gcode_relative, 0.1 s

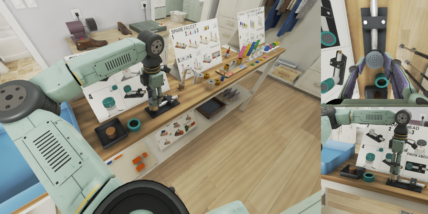R 657 -148 926, 0 0 -100, -97 -26 0, 47. Camera 231 -27 1340, 64 -23 -73, -34 -94 0

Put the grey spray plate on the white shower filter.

G91 G1 X0.1 Y0.2 Z-2.0 A0.0 B0.0 C0.0 S41.6
